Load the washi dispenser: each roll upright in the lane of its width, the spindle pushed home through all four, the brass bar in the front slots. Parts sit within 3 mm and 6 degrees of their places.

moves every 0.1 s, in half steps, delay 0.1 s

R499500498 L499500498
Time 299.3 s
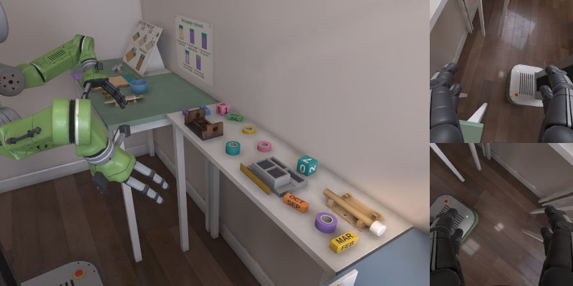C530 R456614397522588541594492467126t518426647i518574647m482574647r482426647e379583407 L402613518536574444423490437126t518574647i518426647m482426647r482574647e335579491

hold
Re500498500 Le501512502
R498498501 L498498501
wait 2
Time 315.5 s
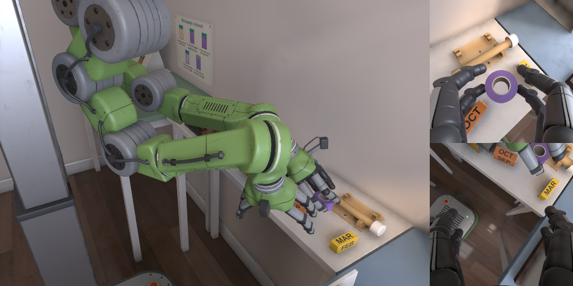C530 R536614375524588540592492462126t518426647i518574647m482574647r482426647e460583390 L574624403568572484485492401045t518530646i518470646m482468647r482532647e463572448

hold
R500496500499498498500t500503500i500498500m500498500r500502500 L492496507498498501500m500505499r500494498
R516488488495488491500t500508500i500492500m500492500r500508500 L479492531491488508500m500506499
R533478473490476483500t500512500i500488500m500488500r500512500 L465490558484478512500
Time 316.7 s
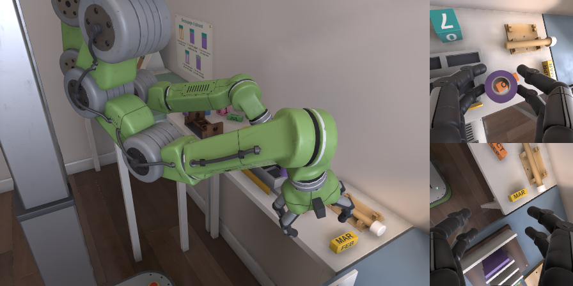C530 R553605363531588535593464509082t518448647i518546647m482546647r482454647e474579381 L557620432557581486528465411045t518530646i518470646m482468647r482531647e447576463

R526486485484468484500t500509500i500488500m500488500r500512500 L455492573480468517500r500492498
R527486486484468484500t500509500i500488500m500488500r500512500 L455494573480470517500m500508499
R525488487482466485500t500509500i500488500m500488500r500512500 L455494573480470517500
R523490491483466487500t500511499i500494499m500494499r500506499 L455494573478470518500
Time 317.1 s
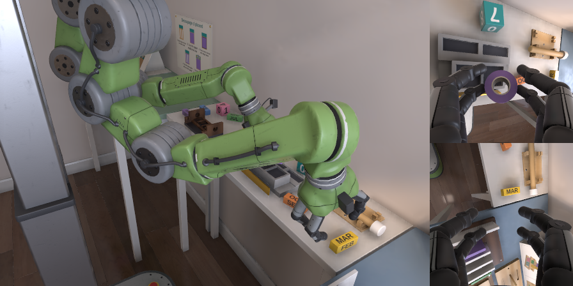C530 R560602360533589532583456535057t518459647i518532647m482532647r482468647e479577378 L548619447550585485551457425045t518530646i518470646m482468647r482531646e441577468

R521492492484468489500t500512499i500495499m500495499r500505499 L455494573478470518500m500509498r500492499
R522494494484468489500t500506500 L455494573480470517500m500510498
R520496495481466488500t500506498i500486496m500486496r500514496 L455494573480470517500
R520498498482466490500t500501500i500499500m500499500r500501500 L456496575480470517500
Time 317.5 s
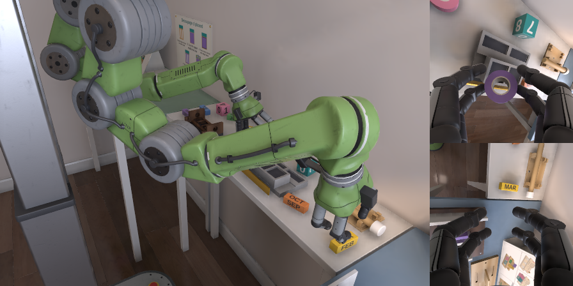C530 R565601358533590530567456559037t518472646i518524646m482524646r482476646e484575376 L539618462544588482570454446045t518530646i518470646m482468647r482531647e435576472

R521498499482466490500t500503500i500497500m500497500r500503500 L455496573480470517500
R519500500482466490500t500513497i500486495m500486495r500514495 L455498573478470518500m500510498e493502516
R517502501483466491500t500500501i500504501m500504501r500496501e512488497 L455498573478470518500r500491498e499512517
R518502503483466491500t500499501e513488499 L455498576480472517500e501512518
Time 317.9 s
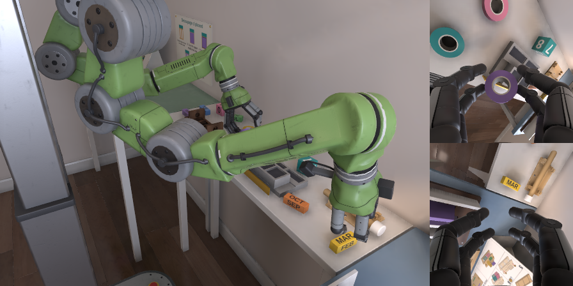C530 R570601357532591526546460579023t518477645i518516645m482516645r482484645e487574375 L530617477538590477585456470045t518530646i518470646m482469647r482532647e432576475

R517502506485464490500e507496500 L455498576480472517500m500510498e501498518
R516506507485464490500 L455500573480470517500r500490498
R516506507484466493500 L455500573480470517500
R516506507484466493500 L454500574480470517500m500511498
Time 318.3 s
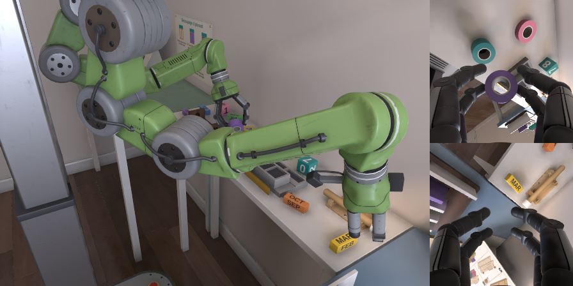C530 R574602358531592524521468592031t518476646i518523646m482523646r482477646e490572375 L521617492533589470593464495045t518530646i518470646m482469647r482531647e432577479

R515508510484464493500 L454500574478470518500
R516510511484464493500 L455500573478472518500
R514510512484464493500 L455500573480472517500
R514510512484464493500 L455502573481472518500r500489498
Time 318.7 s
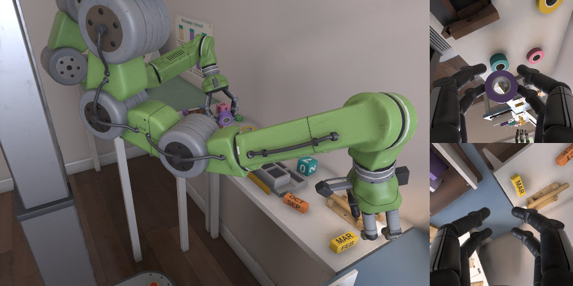C530 R578604360529593522495479598031t518476646i518523646m482523646r482477646e493572375 L512617508530588463595476520045t518530646i518470646m482469647r482531647e433575484

R514510515485464495500 L455504573480470517500m500511497
R514510515485464495500 L456506571481472516500
R512512516485464495500 L461520563483476515500
R512512516485464495500 L469534549487480513500
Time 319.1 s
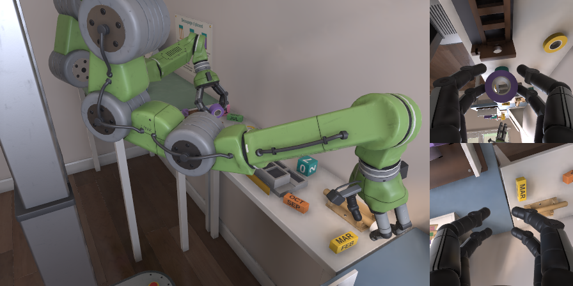C530 R581607363527594519468490594031t518476646i518523646m482523646r482477646e495571376 L503618523528585456590492542045t518530646i518470646m482469647r482531647e435572492

R513514518486464497500 L481526527492488507500
R513514518486464497500 L492508510m500511498r500488498
R513514518487462494500
R511514519488462496500
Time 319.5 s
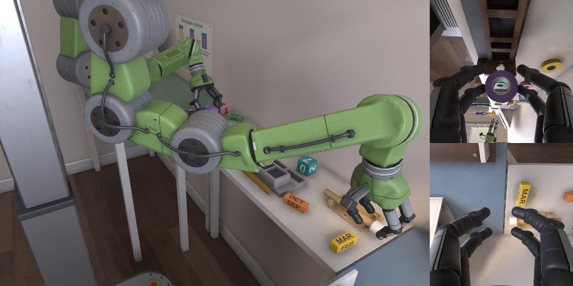C530 R585610366525595516444501583031t518476646i518523646m482523646r482477646e497571377 L499623530528583452586501551045t518530646i518470646m482469646r482532647e436573497

R511514522488464496500
R510512524488464496500
R510514524488462496500 Lr500488497
R510512524488462496500
